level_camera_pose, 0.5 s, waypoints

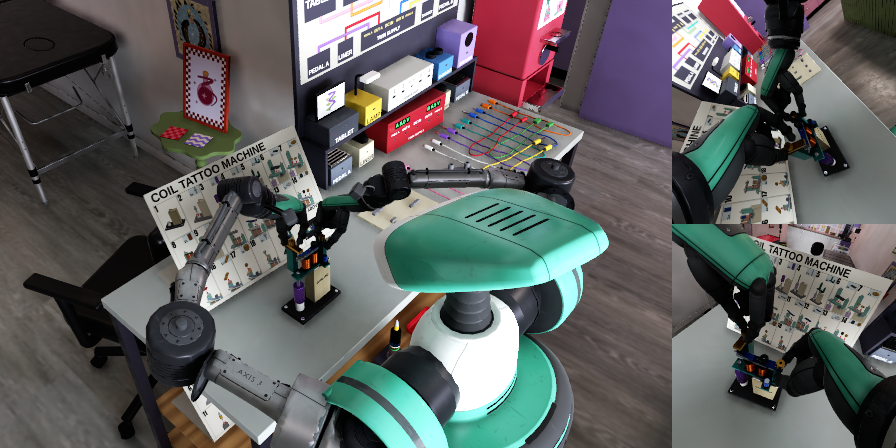R -28 890 992, -32 90 -30, -75 -4 66, 3, tips 15 34 124, 16 59 126, 7 44 63, -10 43 56, -22 42 51. L -95 848 950, 3 100 3, -60 4 -80, 0, tips 3 -37 125, 28 -57 125, 7 -44 72, -9 -40 65, -21 -40 57. Base. Camera 1950, 0 65 76, 100 0 0
R493722498468590470425496566003t500500500i500500500m500500500r500500500l500500500 L476712487503600503440504420000t500500500i500500500m500500500r500500500l500500500 B500500500

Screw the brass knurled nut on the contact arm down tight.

R493722498468590470425496566000t501518494i503482494r500499500 L476712488503600503440504420004t514503499i488496500m500500499l499500499
